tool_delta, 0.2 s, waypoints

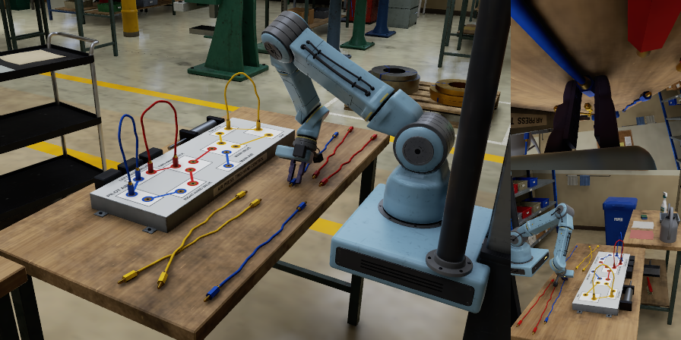R 124 670 1405, -23 84 -48, 90 0 -43, 14. Base. Camera 685, 0 42 91, 100 -1 0

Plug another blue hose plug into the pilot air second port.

R490500486506502497486 B500500500
